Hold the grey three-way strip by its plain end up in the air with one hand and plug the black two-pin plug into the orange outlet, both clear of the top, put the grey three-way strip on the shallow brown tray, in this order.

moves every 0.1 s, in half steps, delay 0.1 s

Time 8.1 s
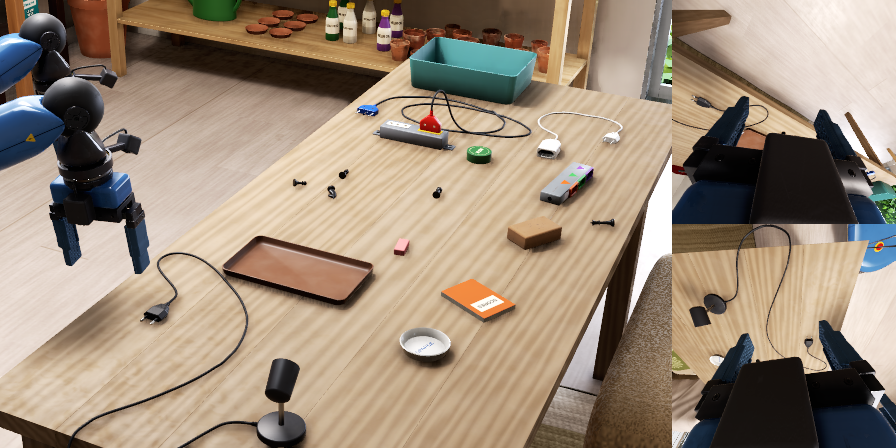C527 R428681570510599505405508531094e347640543 L392696682515599503497497600094e320665640

hold
B500501499
B500504498
B501508496
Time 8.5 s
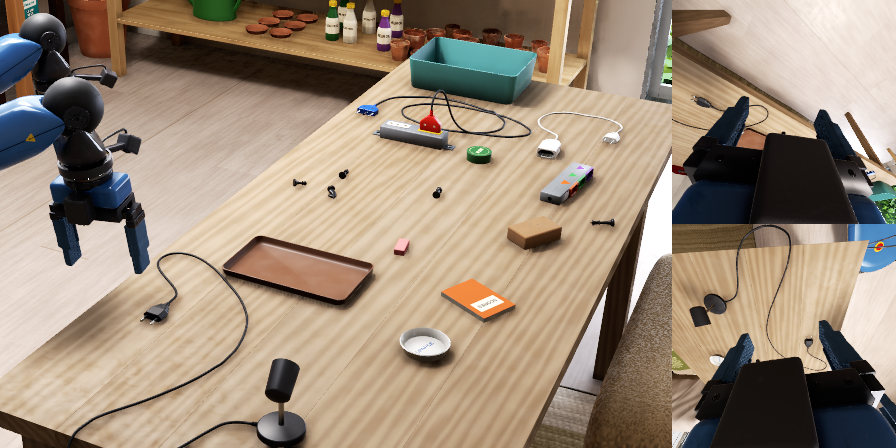C527 R428681570510599505405508531094e347640544 L393696682515599503497497600094e321665641

R500500502 B501512494
B501516492
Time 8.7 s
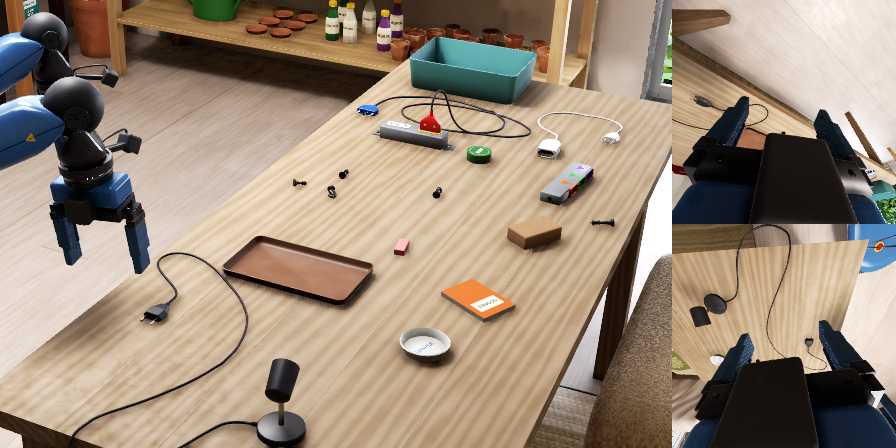C527 R428681570510599505405508532094e348640545 L394696683515599503498497600094e322665643

B502520490
B503524488
